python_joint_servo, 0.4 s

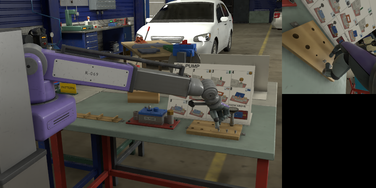R joints 54 76 200 28 -45 -70, 548 -578 40, -2 -25 -97, 100 -7 0, 8, tips 17 29 104, 18 67 105, 6 36 87, -8 32 78, -18 33 70. Torso joints 659. Base. Camera -799 -708 563, 90 34 -27, 34 -94 -3
arm.servo_j([0.942, 1.332, 0.200, 0.493, -0.783, -1.216])
arm.gripper.move(0.008)
arm.move_thumb(0.017, 0.029, 0.104)
arm.move_index(0.018, 0.067, 0.105)
arm.move_middle(0.006, 0.036, 0.087)
arm.move_ring(-0.008, 0.032, 0.078)
arm.move_little(-0.018, 0.033, 0.070)
torso.move(0.659)
base.move(0.000, 0.000, 0.000)

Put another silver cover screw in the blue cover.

arm.servo_j([0.940, 1.329, 0.201, 0.489, -0.779, -1.213])
arm.gripper.move(0.007)
arm.move_thumb(0.018, 0.029, 0.104)
arm.move_index(0.018, 0.066, 0.105)
arm.move_middle(0.006, 0.037, 0.087)
arm.move_little(-0.017, 0.032, 0.070)
